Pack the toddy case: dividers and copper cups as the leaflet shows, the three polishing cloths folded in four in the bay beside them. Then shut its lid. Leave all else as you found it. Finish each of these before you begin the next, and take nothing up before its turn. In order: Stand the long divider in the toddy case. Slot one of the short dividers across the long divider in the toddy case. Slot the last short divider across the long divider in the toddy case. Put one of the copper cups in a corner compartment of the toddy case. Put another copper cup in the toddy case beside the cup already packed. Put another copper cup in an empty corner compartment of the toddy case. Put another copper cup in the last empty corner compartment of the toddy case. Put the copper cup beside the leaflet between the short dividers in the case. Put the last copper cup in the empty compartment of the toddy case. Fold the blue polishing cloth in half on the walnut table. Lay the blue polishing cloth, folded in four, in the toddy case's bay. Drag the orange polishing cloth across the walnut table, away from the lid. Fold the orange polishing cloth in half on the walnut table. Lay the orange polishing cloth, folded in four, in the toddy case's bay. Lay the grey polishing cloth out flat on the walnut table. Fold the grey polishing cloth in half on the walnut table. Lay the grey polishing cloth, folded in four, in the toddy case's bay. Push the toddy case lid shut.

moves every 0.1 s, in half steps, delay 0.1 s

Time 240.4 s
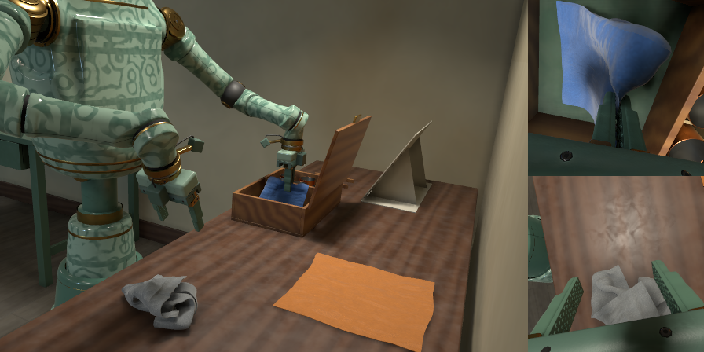C516 R466588463518590540590502456078e386523425 L526602583500600501544499590004e478538636

L490436481
L488438480
L490436481
L490438481
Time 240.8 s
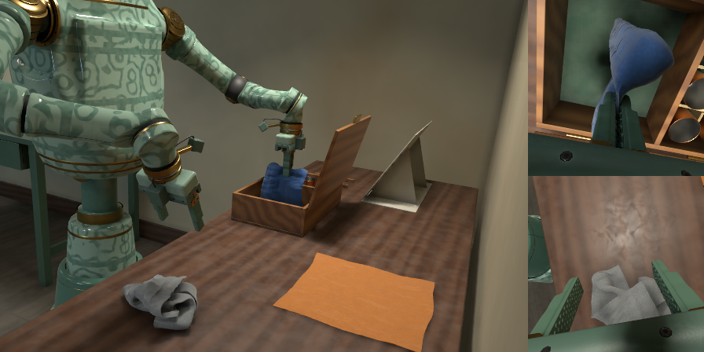C516 R466588463518590540590502456078e386523425 L524589579501600501544499590004e481534637

L488438480
L488438480
L488438480
L487438478
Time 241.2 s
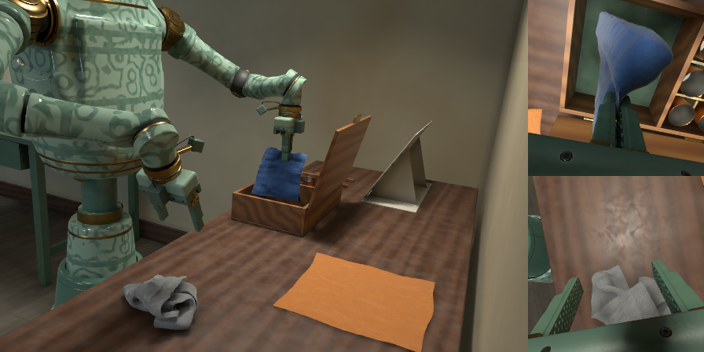C516 R466588463518590540590502456078e386523425 L522576574501600501544499590004e485528637

L484442476
L484446473
L480456468e518486479
L478468461499500502500
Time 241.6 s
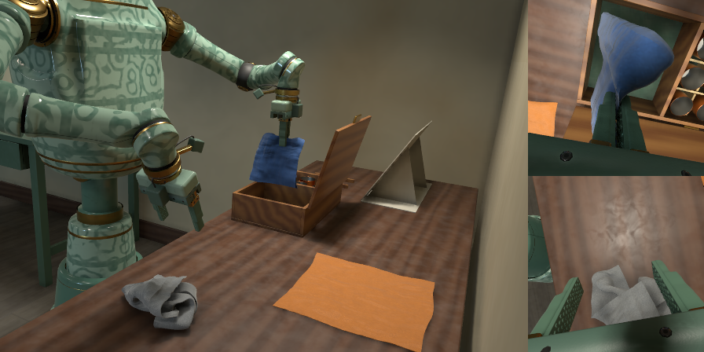C516 R466588463518590540590502456078e386523425 L518565569501600501544499590004e490523634

L476482451
L474492444
L471498441
L470500440
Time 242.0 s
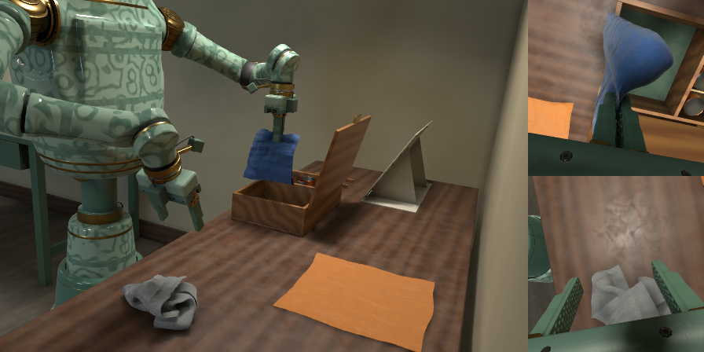C516 R466588463518590540590502456078e386523425 L513563558500600501544499590004e493523626

L471500439
L471500441e508510447
L474506447
L478518455
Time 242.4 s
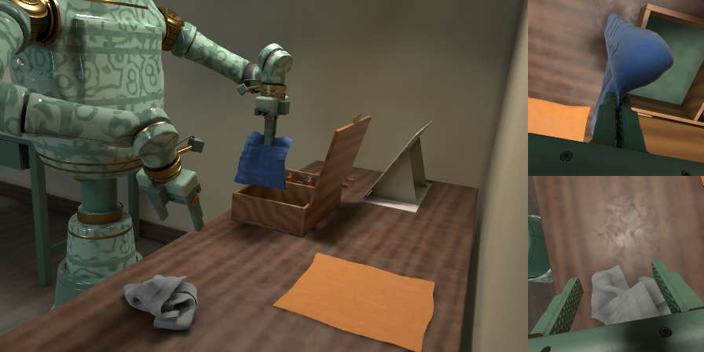C516 R466588463518590540590502456078e386523425 L507564546500600500544499590004e495524615

L483532467
L488546480
L493556486
L496560492e475544489
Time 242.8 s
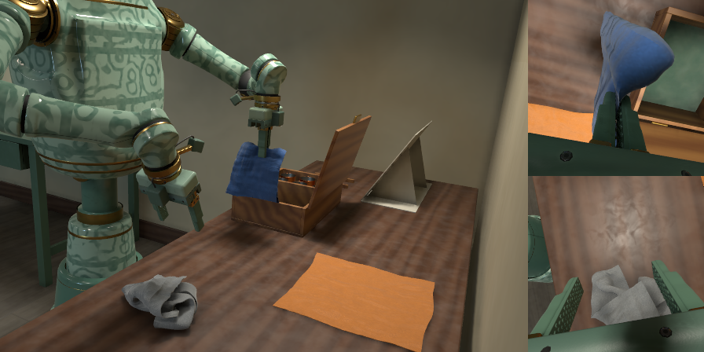C516 R466588463518590540590502456078e386523425 L505573541500600500544499590004e492530611

L497556495e475542492
L497548497500500500500e478534495
L497536497
L498524499
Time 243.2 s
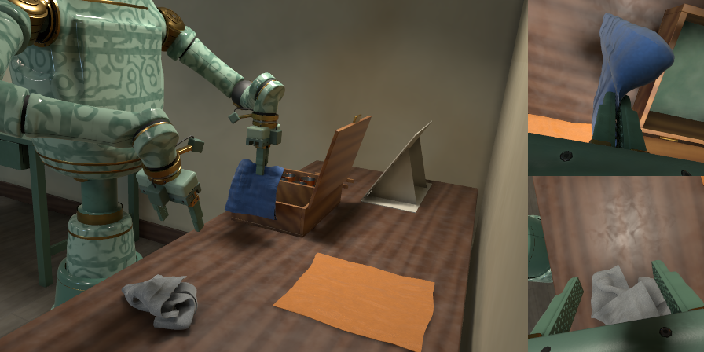C516 R466588463518590540590502456078e386523425 L504582539500600501544500590004e489536609

L498510499
hold
hold
hold
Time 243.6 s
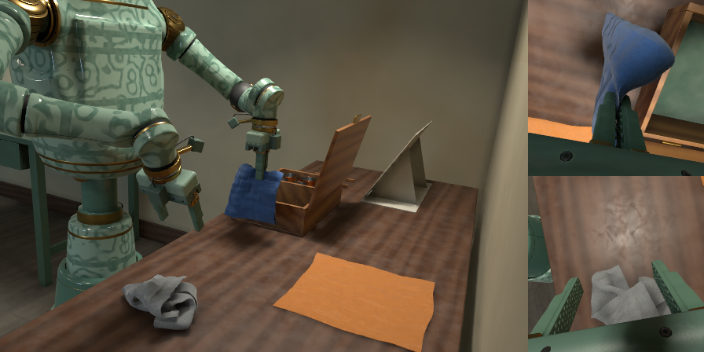C516 R466588463518590540590502456078e386523425 L504584539500600500544500590004e487538609

hold
L502502504
L505506510
L509512518
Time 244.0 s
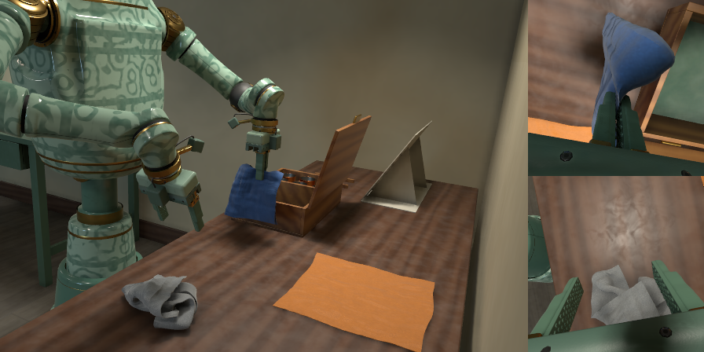C516 R466588463518590540590502456078e386523425 L504585540500600500544500590004e487538609

L510514522
L513516524
L514518527
L515520529
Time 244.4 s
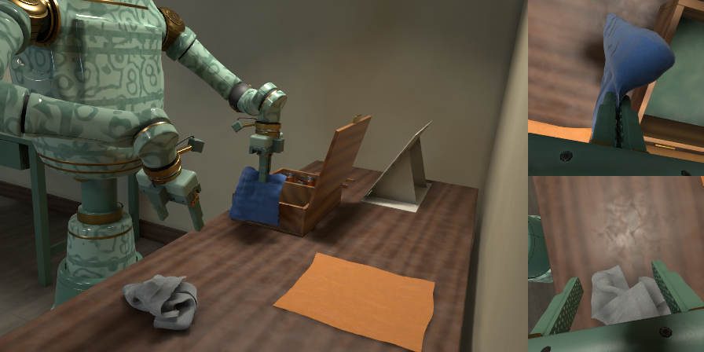C516 R466588463518590540590502456078e386523425 L507588545500600500544500590004e486539614

L515520529498500499500
L514518527
L514516530
L515516531
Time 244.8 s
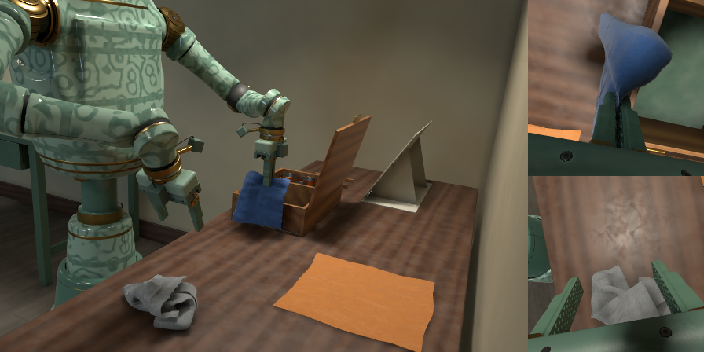C516 R466588463518590540590502456078e386523425 L510592550500600500544500590004e485540617

L515516531
L514516530
L512516529
L512518529
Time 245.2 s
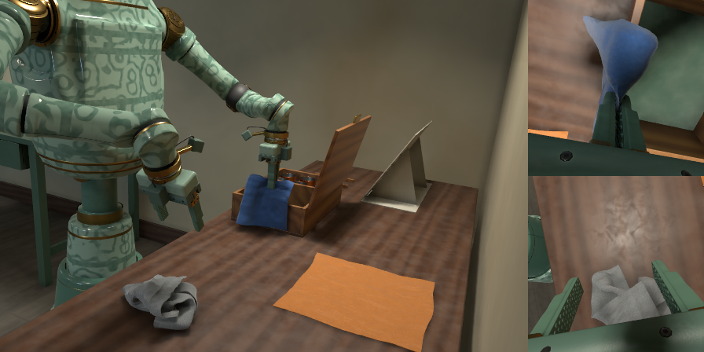C516 R466588463518590540590502456078e386523425 L513596557500600500544500590004e483540623

L512522526
L511526525
L511526525
L510522522
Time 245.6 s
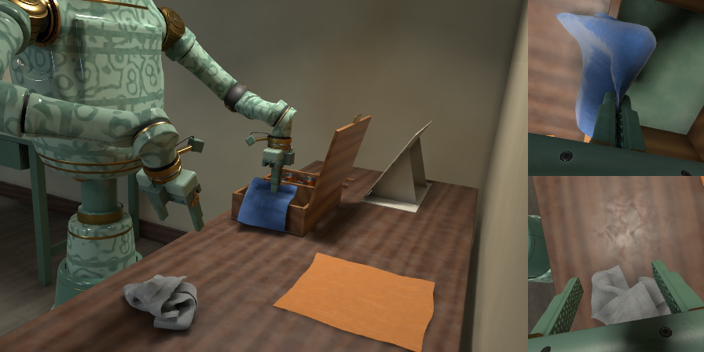C516 R466588463518590540590502456078e386523425 L516601562500600500544500590004e481541625

L509520518
L505514512
L504508508
L502504504
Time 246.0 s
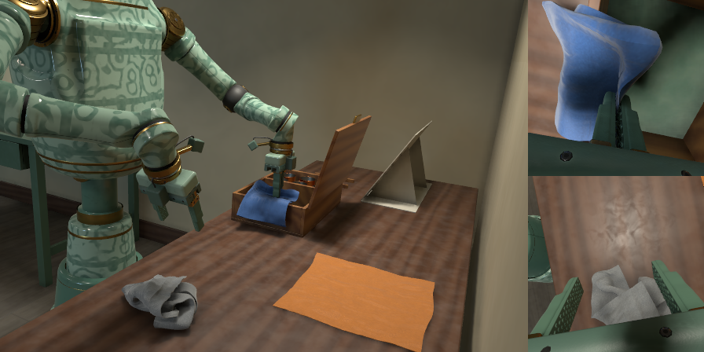C516 R466588463518590540590502456078e386523425 L517604565500600500544500590004e480541627

hold
L499500502
hold
hold
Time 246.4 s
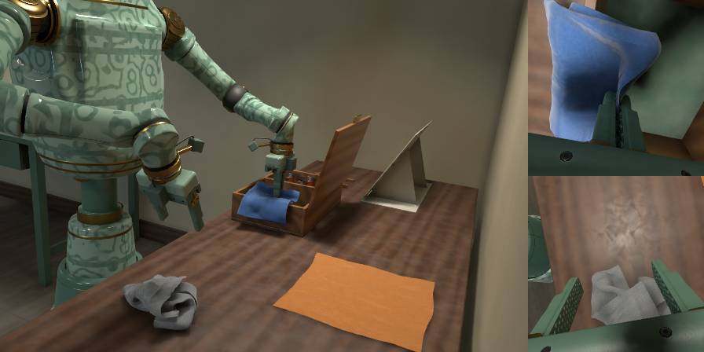C516 R466588463518590540590502456078e386523425 L517605565500600500544500590004e480541627

hold
hold
L500504503
L502510507
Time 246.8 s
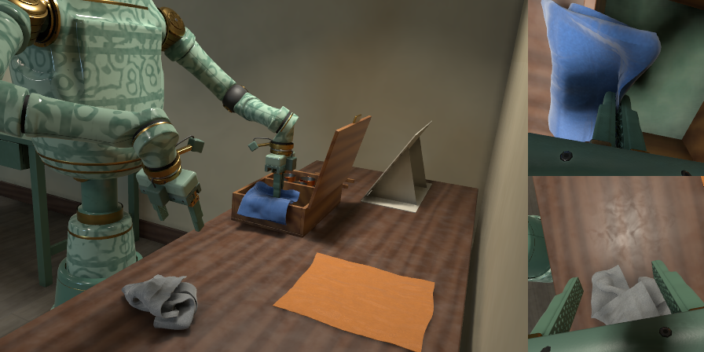C516 R466588463518590540590502456078e386523425 L517605566500600500544500590004e480542627

L505518510
L505524512
L507528516
L509530518
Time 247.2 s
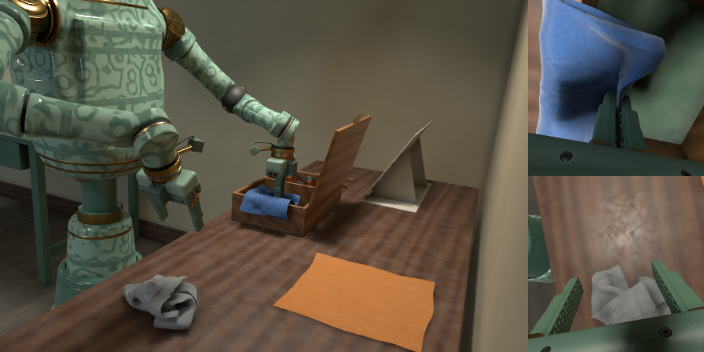C516 R466588463518590540590502456078e386523425 L518610568500600500544500590004e479543627

L509530521
L509528521
L511524525
L514520527
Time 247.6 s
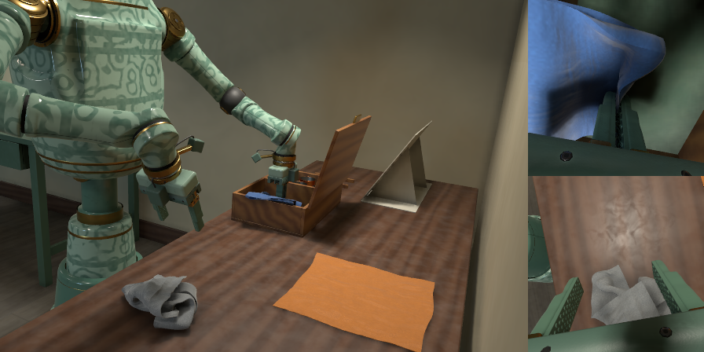C516 R466588463518590540590502456078e386523425 L521616572499600500544500590004e477544628

L515516531
L515514531
L514510533
L514508533
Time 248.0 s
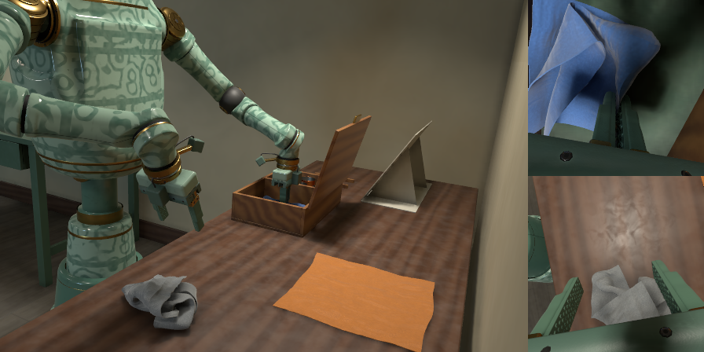C516 R466588463518590540590502456078e386523425 L524619579499600500544500590004e477543630

L516504534
L516502534500498497500
L516502534
L516502534500500500500
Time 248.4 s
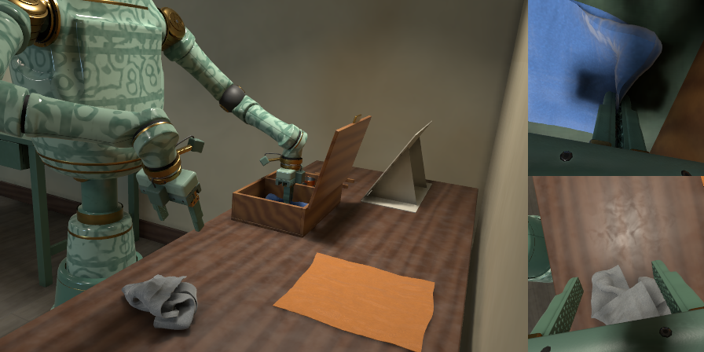C516 R466588463518590540590502456078e386523425 L527620586500600500544500590004e477542633

L514500530
L512500526
L509500518
L505500512
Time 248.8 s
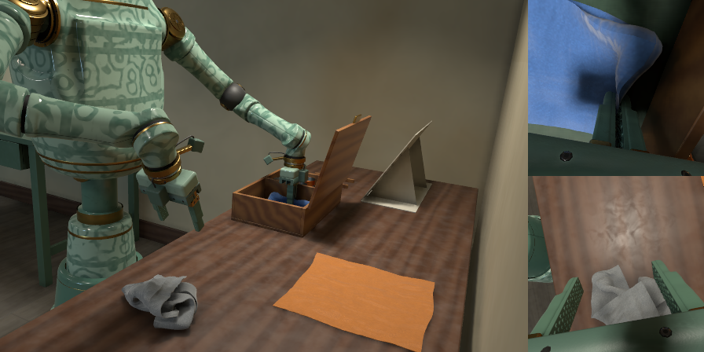C516 R466588463518590540590502456078e386523425 L530620591500600500544500590004e477541634

L502498507
L502498504
hold
hold
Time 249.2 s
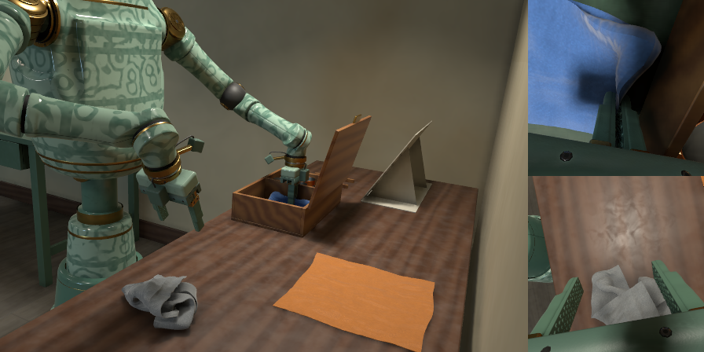C516 R466588463518590540590502456078e386523425 L530620592500600500544500590004e477541634

L498500499500500500520
hold
hold
hold
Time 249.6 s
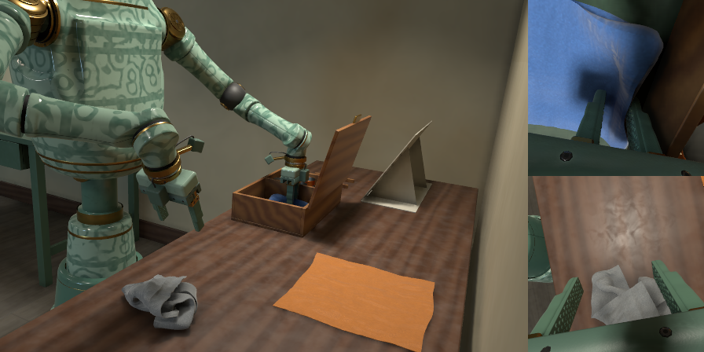C516 R466588463518590540590502456078e386523425 L530620592500600500544500590024e477541634

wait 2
L500482500
L499464502
L500442503
L497428500500500500503
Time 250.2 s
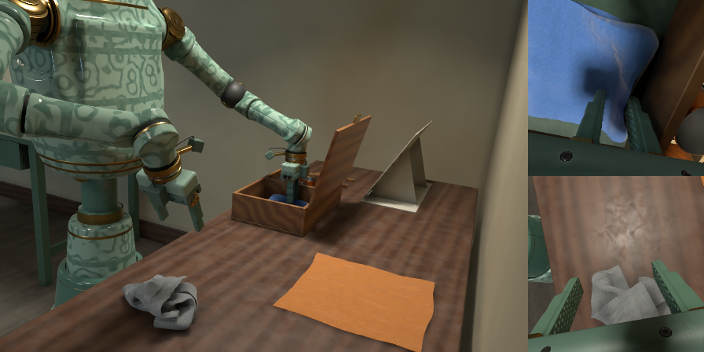C516 R466588463518590540590502456078e386523425 L530614592500600500544500590024e477538637

L491416498
L480414493500500500508
L461418488
L443424480500500503508
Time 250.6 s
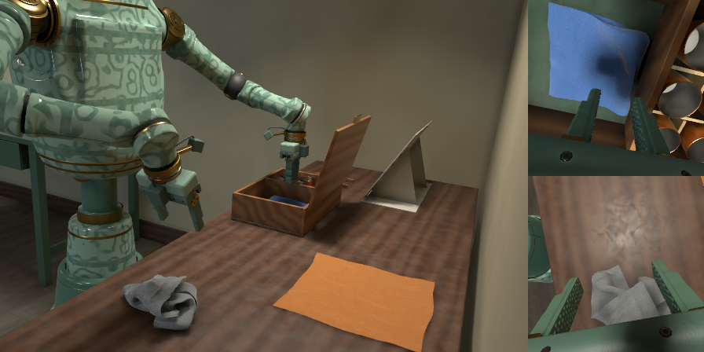C516 R466588463518590540590502456078e386523425 L528599591501600500544500590035e478533643

L433430477500500503500
L430430474500500503509
L429432476
L430434477500502500506
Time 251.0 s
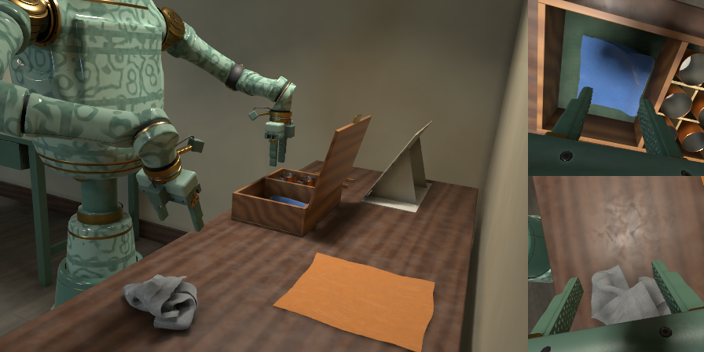C516 R466588463518590540590502456078e386523425 L512582586501600500543500590052e478524650

L437440478e504480508
L447448482500500503500e506486502
L462462486
L474476491
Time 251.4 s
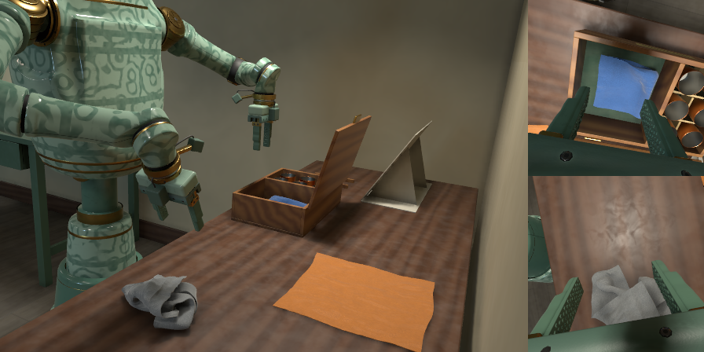C516 R466588463518590540590502456078e386523425 L502571582501600500544500590058e479520651

L485488496
L493496499500500500503
hold
hold
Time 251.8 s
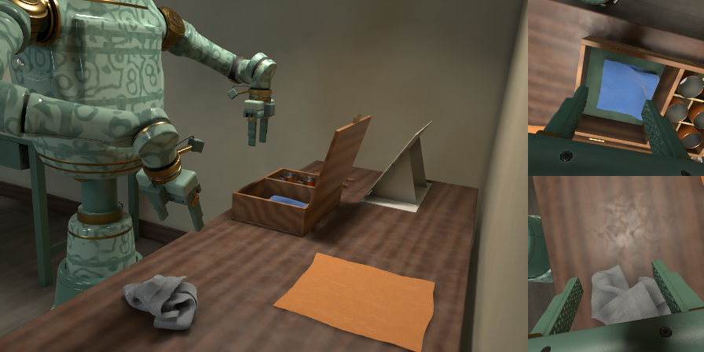C516 R466588463518590540590502456078e386523425 L500570582501600500544500590061e480519651

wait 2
B501500500
B505500500
B510500500
B516500500
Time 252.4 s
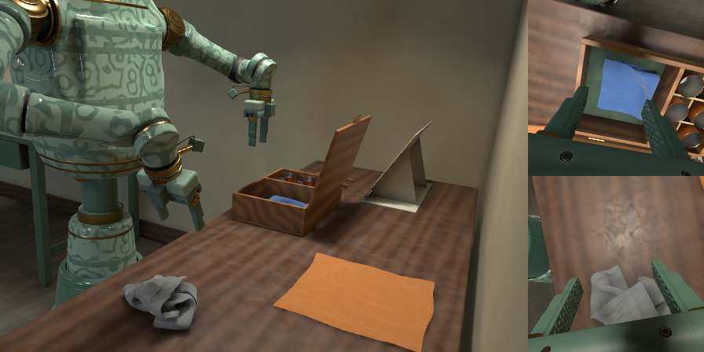C516 R467588462518590540590502456078e388523424 L501570581501600500544500590061e482519650

B521500500
B525500500
B527500500
B528500499
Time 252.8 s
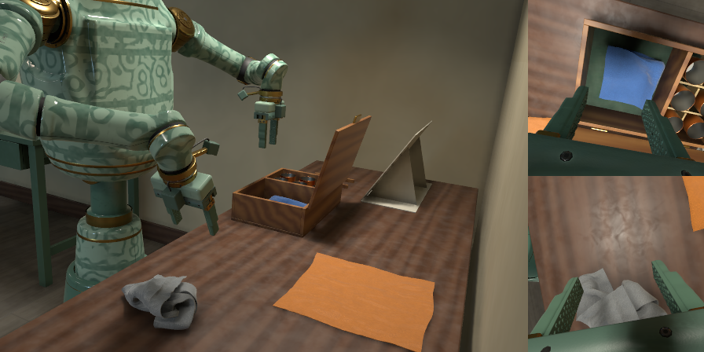C516 R476588458518590540590502456078e397523420 L510570577501600500544500590061e490519646

B529500499
B529500500
B527500500
B524500500
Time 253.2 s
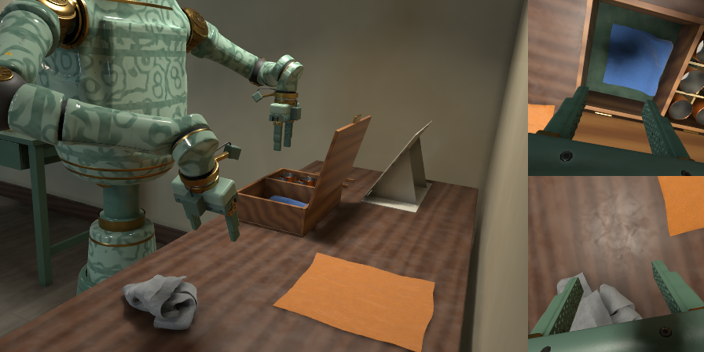C516 R487588452518590540590502456078e407523414 L521570571501600500544500590061e501519641

B520500500
B516500500
B510500500
B505500500
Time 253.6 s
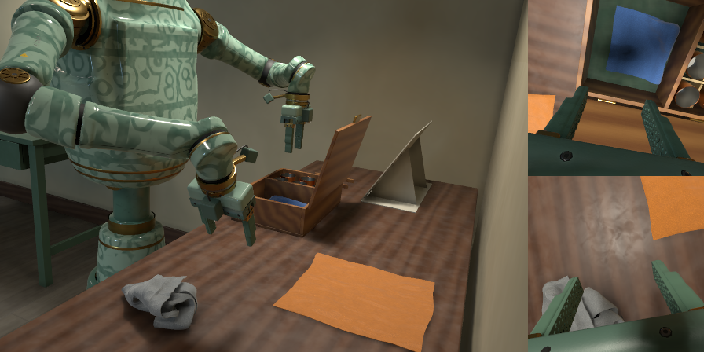C516 R493588449518590540590502456078e413523411 L527570568501600500544500590061e507519638

hold
hold
hold
hold
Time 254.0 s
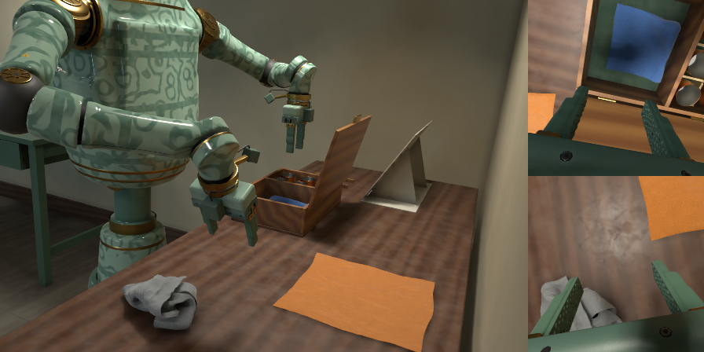C516 R493588449518590540590502456078e414523411 L527570568501600500544500590061e507519638

R506502505500506500500
R512506510500512500497
R519510518499520502500
R524514521499526502497
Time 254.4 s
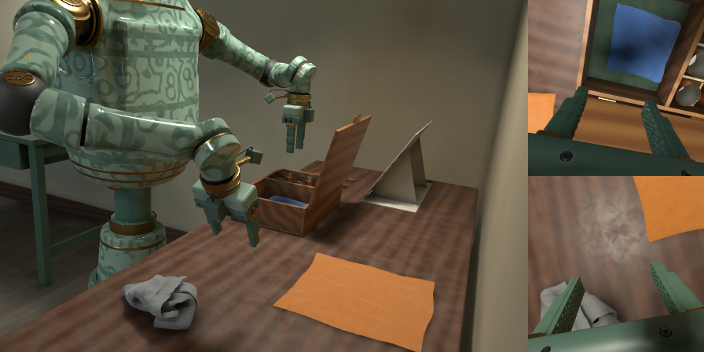C516 R495589451521590538586502449075e415524412 L527570568501600500544500590061e507519638

R529516525499530502500
R532518527499534502497
R534518529499536502500
R534518529499536502497
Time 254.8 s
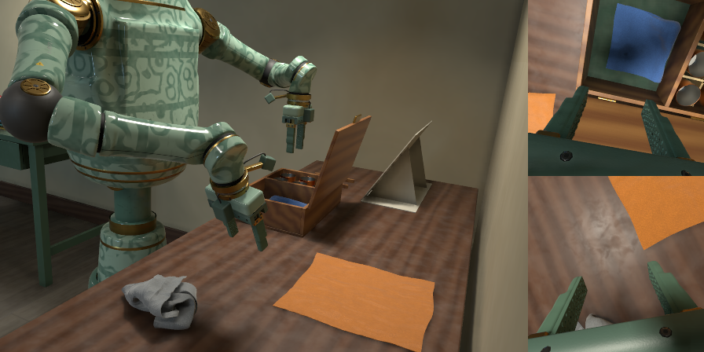C516 R502593456528591532571503430069e420527415 L527570568501600500544500590061e507519638

R534520529497536503500
R534520529497536503496
R532520527499536502500
R532518527499536502497
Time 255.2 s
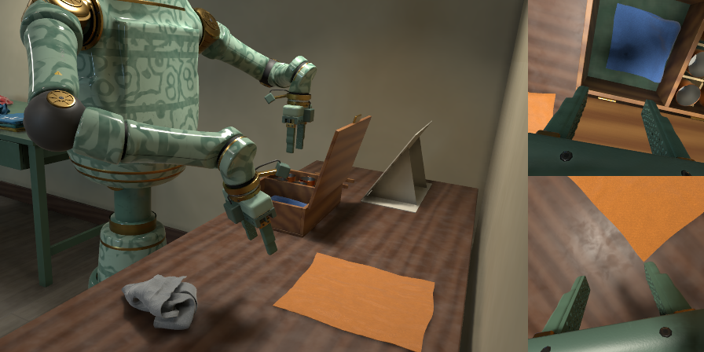C516 R509597462533592523551503414062e426531420 L528570568501600500544500590061e507519638

R532518527499536502500
R532518527497536503497
R532518527496534502500
R532518527497534500496
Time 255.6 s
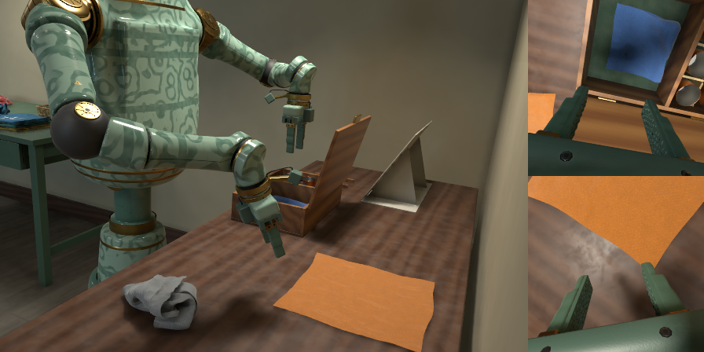C516 R516601468536593513527503404056e433536427 L527570568501600500544500590061e507519638

R532518527499536502500
R532518527499536502497
R532518527499536502500
R530518526499536502497
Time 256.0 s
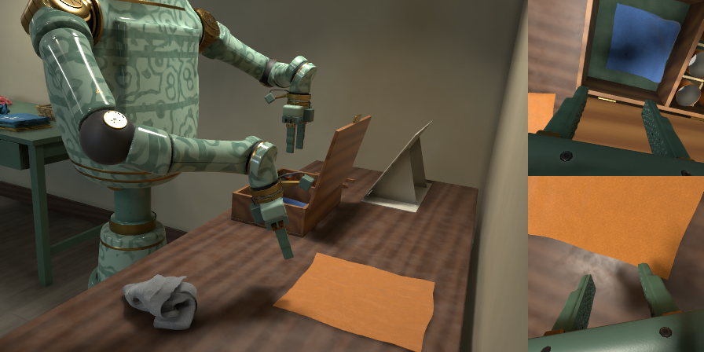C516 R523605474536593503502502400049e441540437 L527570568501600500544500590061e507519638

R530518526499536502500
R532518527497536500496
R532518527497536500500
R532518527499534502500
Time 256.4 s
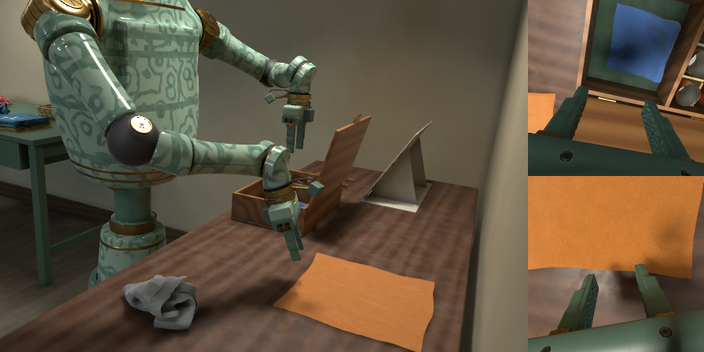C516 R529609479534594493476501403042e448542449 L527570568501600500544500590061e507519638

R530526523499530502500
R528536516499526502500
R523548507498516499500
R521552497498506499497
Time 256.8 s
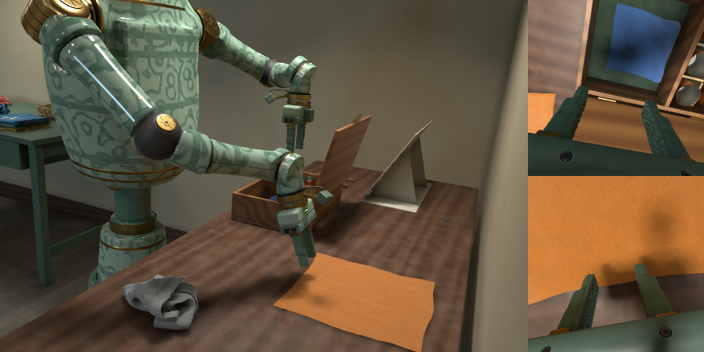C516 R535617483531594486458500409042e455542462 L528570568501600500544500590061e507519638

R515546495500500500497
R511532493
R505516497
R501504498500500497500
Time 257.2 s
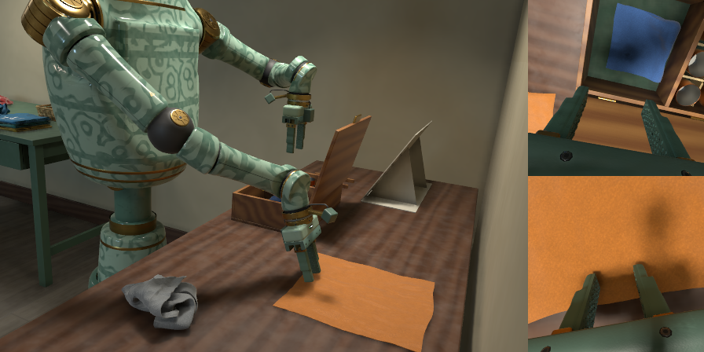C516 R537624482530594486458500409039e458541470 L528570568501600500544500590061e507519638

R500500500
hold
hold
hold
hold
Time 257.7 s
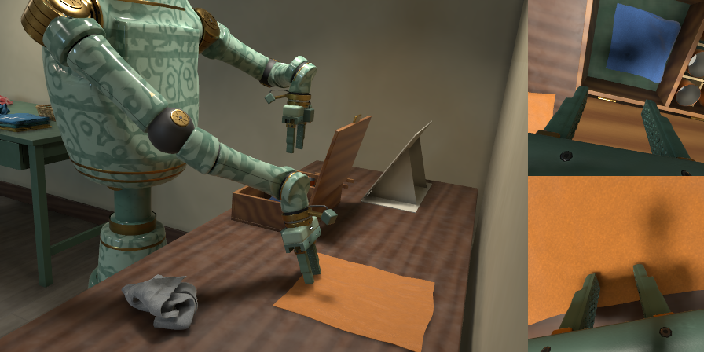C516 R537624482531594486458500409039e458541470 L527570568501600500544500590061e507519638

R498502499
R500504500
R500506500
R500506500
R500506500
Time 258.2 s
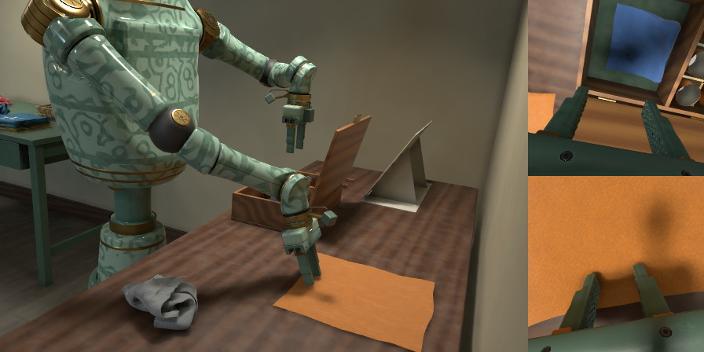C516 R537626482531594486458500409039e458541471 L527570568501600500544500590061e507519638

R500506500
R498506499
hold
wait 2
R498504499
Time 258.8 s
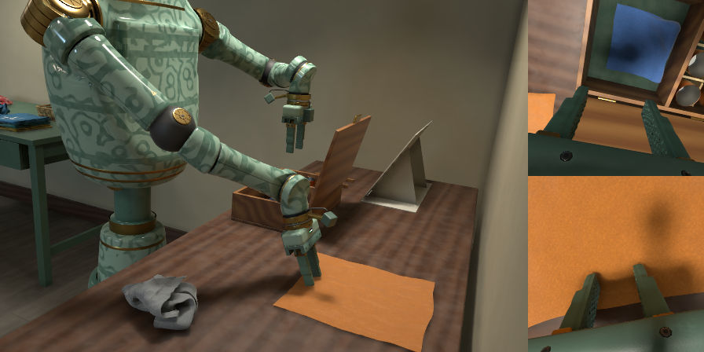C516 R538626482532594486458500409039e459541472 L527570568501600500544500590061e507519638

R498504499500500500494
hold
hold
hold
R498504499499500502493
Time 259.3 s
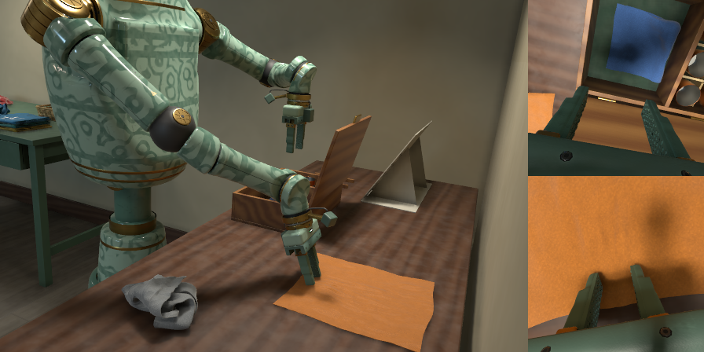C516 R538626482532594486458500409033e458541472 L527570568501600500544500590061e507519638

hold
R497506497
hold
R497504497500500500495
